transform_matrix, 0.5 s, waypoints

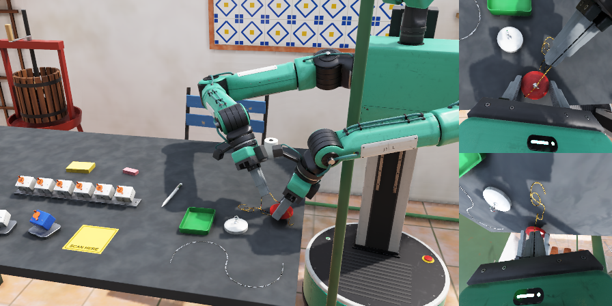R 614 -311 65, 32 54 -78, -94 7 -33, 0. L 636 -258 38, -1 -47 -88, -100 0 1, 59. Camera 1555 -36 638, -84 -33 -43, -36 93 -1
right matrix: 0.123 -0.940 0.319 0.614 -0.842 0.071 0.535 -0.311 -0.526 -0.334 -0.782 0.065; gripper: 0.000
left matrix: 0.000 -1.000 -0.010 0.636 -0.883 0.005 -0.469 -0.258 0.469 0.009 -0.883 0.038; gripper: 0.059

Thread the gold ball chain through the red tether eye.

right matrix: 0.128 -0.939 0.320 0.623 -0.830 0.075 0.553 -0.316 -0.543 -0.337 -0.770 0.038; gripper: 0.002
left matrix: -0.004 -1.000 -0.002 0.644 -0.890 0.005 -0.456 -0.264 0.456 0.000 -0.890 0.016; gripper: 0.048
